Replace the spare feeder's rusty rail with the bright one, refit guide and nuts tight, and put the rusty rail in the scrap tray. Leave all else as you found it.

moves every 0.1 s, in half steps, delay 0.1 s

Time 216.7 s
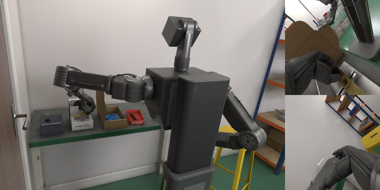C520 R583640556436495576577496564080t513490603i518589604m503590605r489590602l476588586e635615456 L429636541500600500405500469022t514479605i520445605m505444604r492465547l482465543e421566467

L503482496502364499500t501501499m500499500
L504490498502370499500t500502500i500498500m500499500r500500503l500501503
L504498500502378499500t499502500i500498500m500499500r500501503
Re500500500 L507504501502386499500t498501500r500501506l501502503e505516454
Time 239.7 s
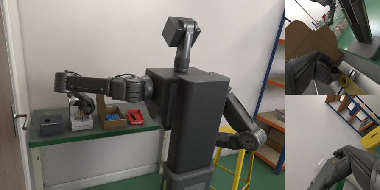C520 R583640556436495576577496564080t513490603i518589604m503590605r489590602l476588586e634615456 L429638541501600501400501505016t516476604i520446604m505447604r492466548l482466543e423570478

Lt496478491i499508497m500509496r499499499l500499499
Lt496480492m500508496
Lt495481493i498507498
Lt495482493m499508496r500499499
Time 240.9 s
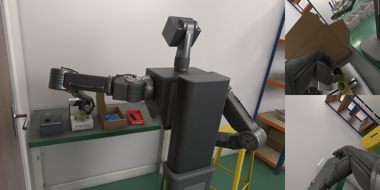C520 R583640556436494576577496564080t513490603i518589604m503590605r489590602l476588586e635615456 L428634541499600499432499427024t516479604i521442605m506442605r492465548l482465543e420566460

L505494497502374499500t498502500r500500503l500501503
L506500499502382499500i499499500r500501503l500502505e503510441
L507504501502388499500t498501500l500501503
Re499502498 L505510502502400499500r500502503e502526481
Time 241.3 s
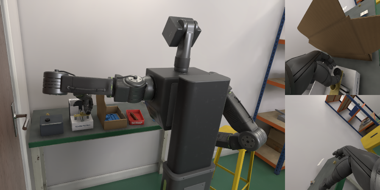C520 R583640556436494576577496564080t513490603i518589604m503590605r489590602l476588586e634615456 L429635541500600499487499401027t514481604i520442605m506441605r492466551l482467547e421567448

L501516502503420501500l500500501
L498520501503446501500r500500502
L498514501503472501500r500500502
Ll501500501
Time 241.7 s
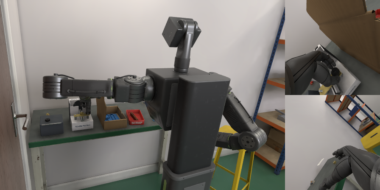C520 R583640556436495576577496564080t513490603i518589604m503590605r489590602l476588586e634615456 L429638541500600500525500403028t513481604i520441605m506441605r492467554l481467548e421569449

Ll501500501
Lr500499501
Ll500500501
Lt500496500i500503500m500505500r500499501l500500502
L502498499500502500500
L500498500500506500500i500503500
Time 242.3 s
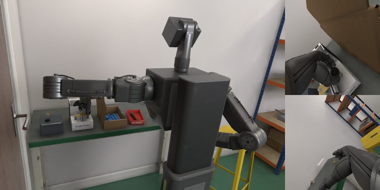C520 R583640556436494576577496564080t513490603i518589604m503590605r489590602l476588586e634615456 L429638541500600500526500403025t513480604i520442605m506443605r492466555l482467550e421569449

L500498500500512500500t500497500i500503500m500501500
L502498499500530500500t500501501i500499501
L504500498498560501500t500493499i500502500m499504499r500500499l500500499
L502500499500586500500t500488497i499504499m499507498r500500497l500500498
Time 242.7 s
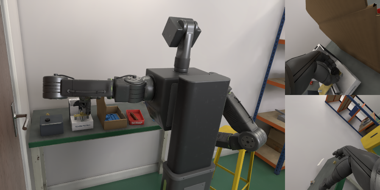C520 R583640556436494576577496564080t513490603i518589604m503590605r489590602l476588586e634615456 L429638541500600499509499400021t513478605i520444605m505445605r492466555l482467550e421569448

L500500500500604500500t501486496i499506498m500508497l501500498
L501498502502612499500t501484495i499507498m500509496l501500498
L504498503502618499500t500482493i499508497m500510495r500500498l501500498
L504496505502622499500t499480492i499510497m499511495r500500498
